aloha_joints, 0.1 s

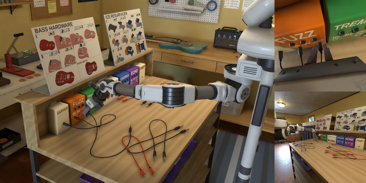R joints -62 97 102 76 91 43 -18, 932 251 905, 62 -1 -79, -1 -100 0, 22. Torso joints 621. Base. Camera 67 1304 1600, 43 -81 -39, -87 -48 3
[-1.078, 1.694, 1.786, 1.335, 1.597, 0.747, -0.318, 0.20, 0.621, 0.000, 0.000, 0.000]

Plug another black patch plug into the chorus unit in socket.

[-1.083, 1.697, 1.784, 1.342, 1.596, 0.748, -0.318, 0.20, 0.621, 0.000, 0.000, 0.000]
